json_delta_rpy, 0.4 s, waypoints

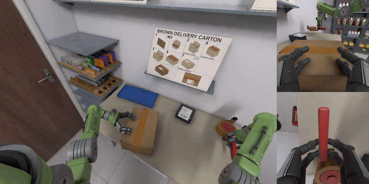R 494 -493 94, 3 3 -100, 21 98 3, 15, tips 18 -15 146, 18 17 147, -18 15 147, -18 -16 146. L 485 131 140, -7 -97 -22, -100 7 0, 75, tips 19 46 147, 18 -45 146, -18 -45 147, -18 46 146. Base. Camera 112 14 782, 72 14 -68, 19 -98 0

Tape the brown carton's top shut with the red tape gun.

{"right": {"position": {"x": -0.5, "y": -18.2, "z": -52.8}, "rotation": {"roll": -1.5, "pitch": 1.3, "yaw": 1.0}, "grip": 0.00, "thumb": {"thumb_x": -0.6, "thumb_y": 25.1, "thumb_z": -13.0}, "index": {"index_x": 1.0, "index_y": -36.7, "index_z": -21.0}, "middle": {"middle_x": 1.0, "middle_y": -33.4, "middle_z": -19.2}, "ring": {"ring_x": 1.0, "ring_y": 35.0, "ring_z": -21.0}}, "left": {"position": {"x": -2.0, "y": -1.9, "z": -7.7}, "rotation": {"roll": 0.3, "pitch": -0.1, "yaw": -0.2}, "thumb": {"thumb_x": 0.0, "thumb_y": -0.1, "thumb_z": 0.0}, "index": {"index_x": 0.0, "index_y": -0.1, "index_z": -0.1}, "middle": {"middle_x": 0.0, "middle_y": -0.4, "middle_z": 0.5}, "ring": {"ring_x": 0.0, "ring_y": -7.2, "ring_z": 0.3}}, "base": {"forward": 0.1, "left": 0.0, "turn_left": 0.0}}
